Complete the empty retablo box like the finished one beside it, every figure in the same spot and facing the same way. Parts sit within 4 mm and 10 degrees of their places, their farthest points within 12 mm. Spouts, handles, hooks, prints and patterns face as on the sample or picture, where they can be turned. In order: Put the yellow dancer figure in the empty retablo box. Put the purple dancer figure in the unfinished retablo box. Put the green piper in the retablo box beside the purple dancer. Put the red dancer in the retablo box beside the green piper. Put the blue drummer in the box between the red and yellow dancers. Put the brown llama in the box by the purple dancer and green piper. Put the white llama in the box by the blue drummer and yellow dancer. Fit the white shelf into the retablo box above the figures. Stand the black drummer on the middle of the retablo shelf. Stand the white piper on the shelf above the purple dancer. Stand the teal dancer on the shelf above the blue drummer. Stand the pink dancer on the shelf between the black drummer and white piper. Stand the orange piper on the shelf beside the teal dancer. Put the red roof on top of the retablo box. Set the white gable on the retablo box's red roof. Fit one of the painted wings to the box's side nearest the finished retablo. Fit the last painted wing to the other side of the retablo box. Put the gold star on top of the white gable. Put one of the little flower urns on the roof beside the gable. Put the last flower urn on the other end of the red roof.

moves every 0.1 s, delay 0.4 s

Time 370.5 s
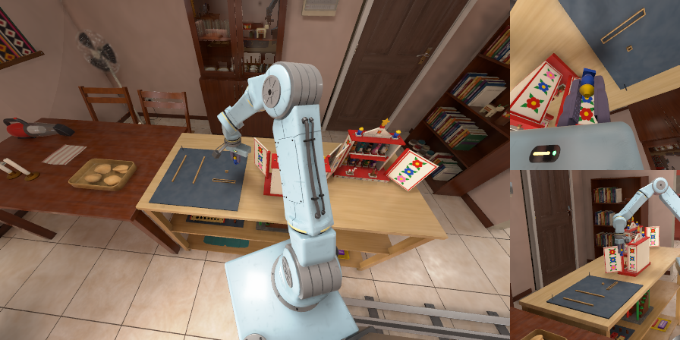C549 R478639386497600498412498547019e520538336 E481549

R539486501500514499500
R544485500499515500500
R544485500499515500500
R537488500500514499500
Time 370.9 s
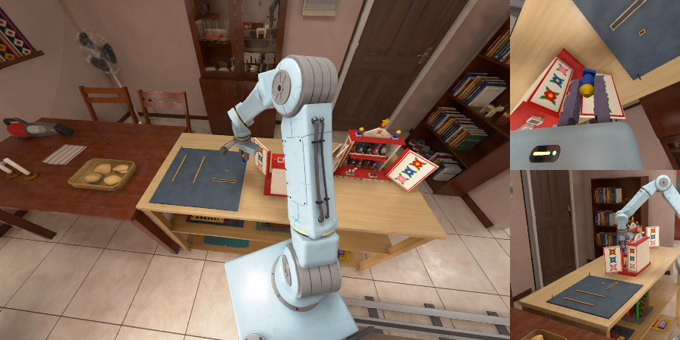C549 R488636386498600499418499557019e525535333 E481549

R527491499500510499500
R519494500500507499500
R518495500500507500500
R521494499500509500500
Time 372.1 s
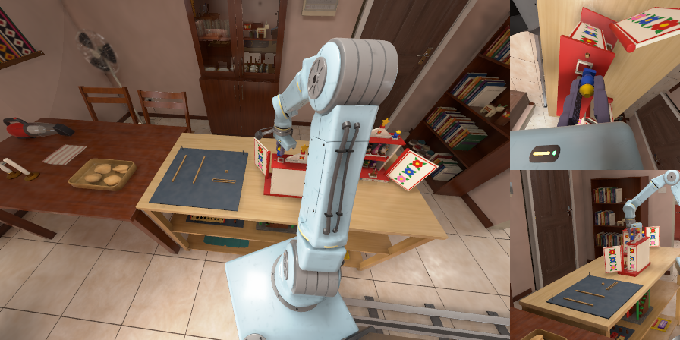C549 R527625385499600499458501591019e537526320 E481549

hold
hold
hold
hold
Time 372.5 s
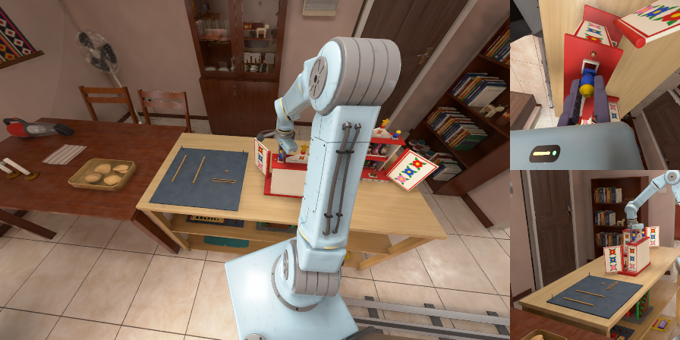C549 R528626383500600499462501592019e537526319 E481549

R500502500500500501500
R500505500
R500508500501500501500
R499509500e504503504
R499509500
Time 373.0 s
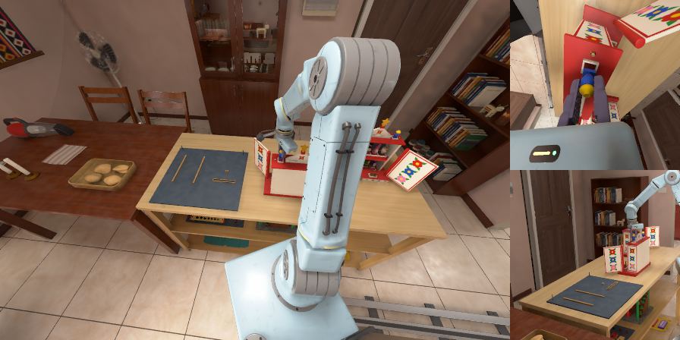C549 R528626383500600499462501592019e537526319 E481549

R500508500
hold
hold
R500502500500500500510
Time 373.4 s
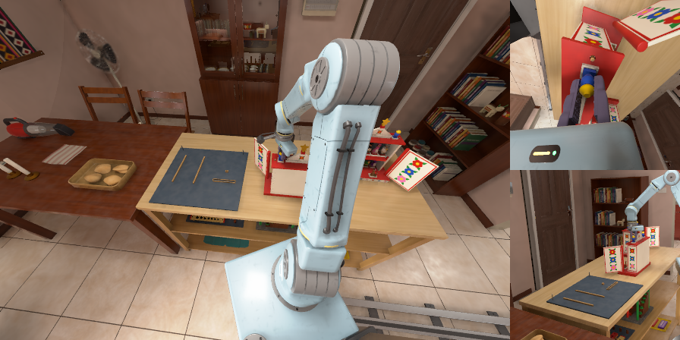C549 R528629383498600500462500592019e538527321 E481549

R500500500500500500507
R500497501
R500491502
R500484501
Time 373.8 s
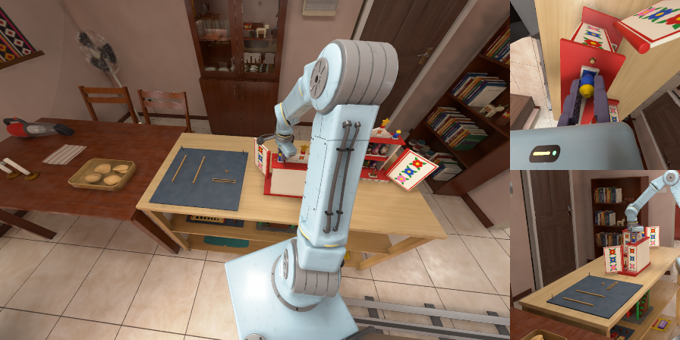C549 R528630383499600500462500592019e538527321 E481549

R500479500
R500482500
R500488501
R500495500
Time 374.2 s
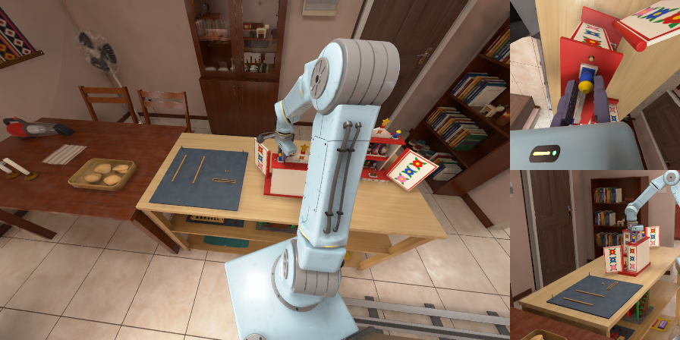C549 R528628384499600500462500592026e538527321 E481549

hold
R500500500
hold
R500500501
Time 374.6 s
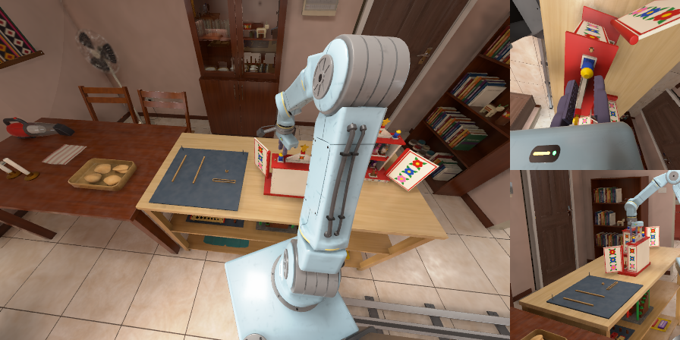C549 R528621384499600500462500592026e538525317 E481549

R500497504500501500500
R501493508500503500500
R502489514500506500500
R503486518500509499500
R503488517500508499500
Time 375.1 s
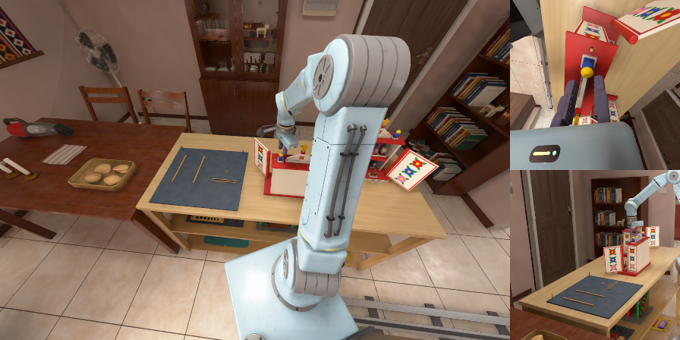C549 R528621384499600500462500592026e538525317 E481549

R502491514500506500500
R502493514500506500500
R503493517500508500500
R504494520500509500500
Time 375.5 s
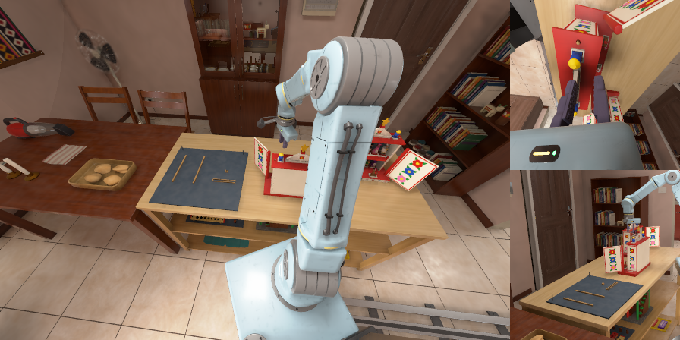C549 R529616390499600500471500596026e538526319 E481549

R504496522500510500500
R503498518501508499500
R502500514501506499540
R502501515500506500540
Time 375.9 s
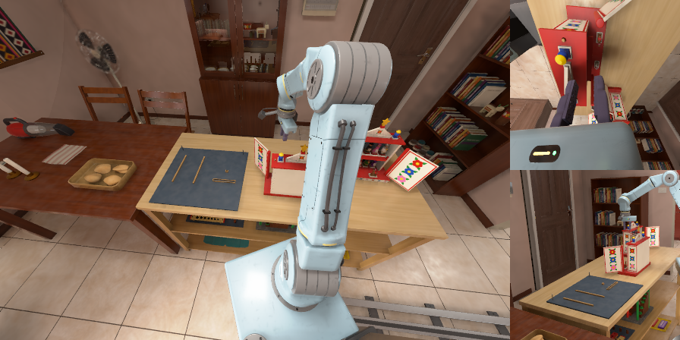C549 R530612398499600499482500598026e537528323 E481549

R503503519500508501540
R504505521500509500532
R504505521500510500500
R503505517500508500500
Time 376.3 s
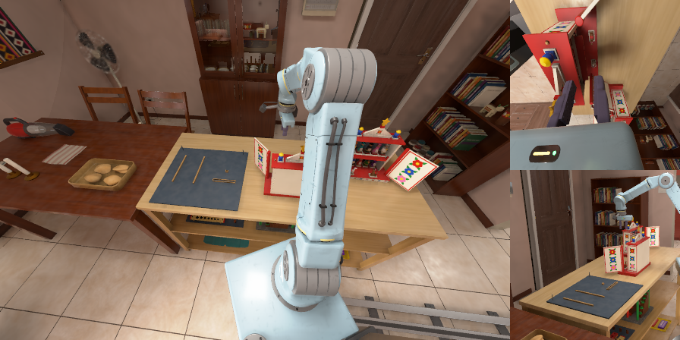C549 R531612405500600500494500600035e537531329 E481549

R502504513501506500500
R502504515501507500500
R503506520500508500500
R504507523500509501500
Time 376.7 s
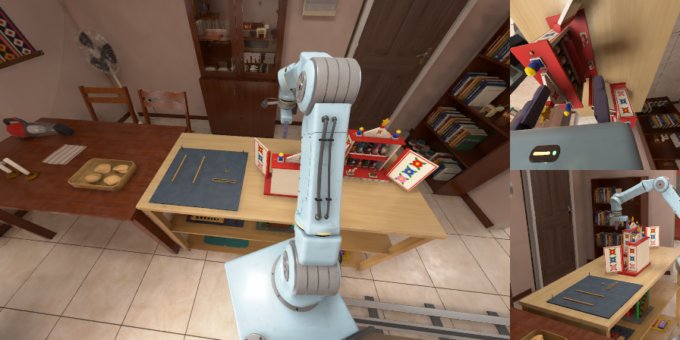C549 R532614414500600499508501600072e536536336 E481549

R504505520500509501500e504516517
R503504516501507500500
R501504513501505500500
R499505514500506500500
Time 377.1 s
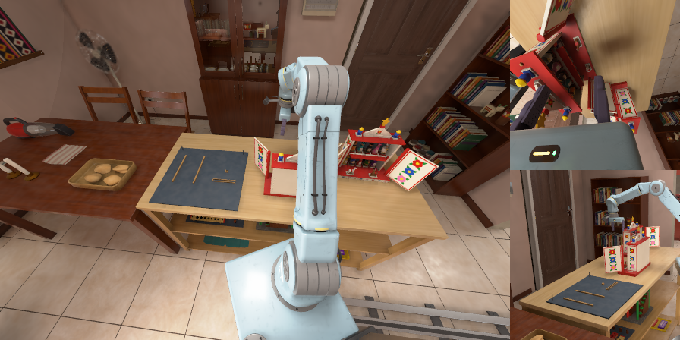C549 R533616422500600500519500598072e536541342 E481549

R498507516500508500500
R497509513500507500500
R496507507501505501500
R497504503
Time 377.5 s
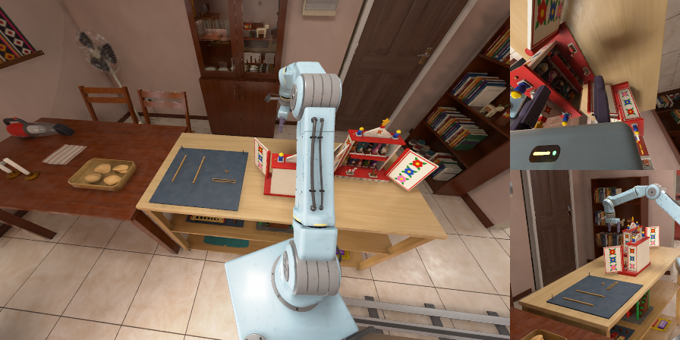C549 R534618429499600500529500596072e536547349 E481549

hold
hold
hold
hold
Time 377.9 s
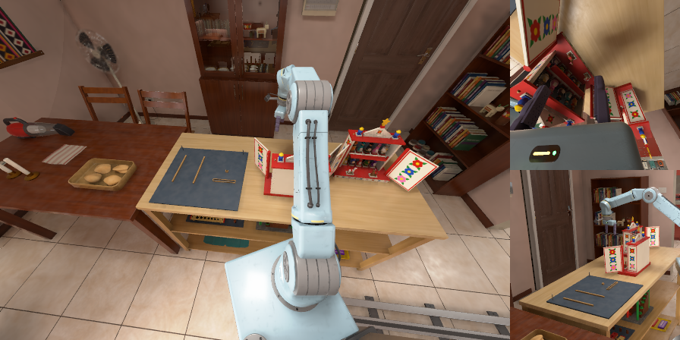C549 R533621434498600501538500592072e535553353 E481549

hold
hold
hold
hold
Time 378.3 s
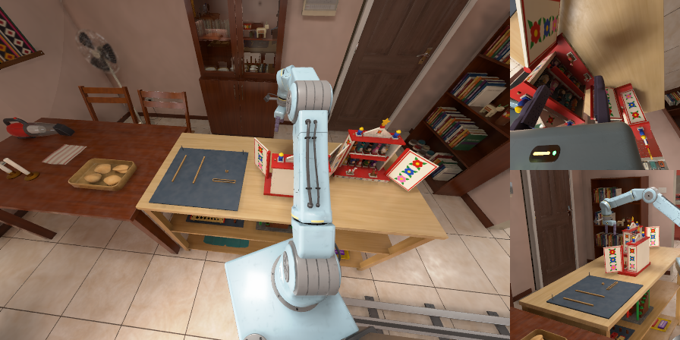C549 R532621434498600501538500593072e535553353 E481549

hold
hold
hold
hold
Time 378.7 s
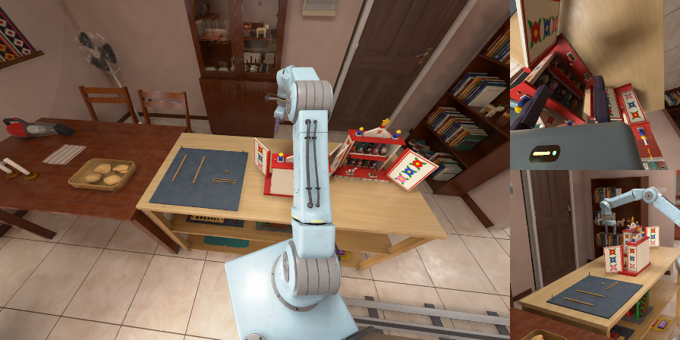C549 R532621434498600501538500593072e535553353 E481549

done
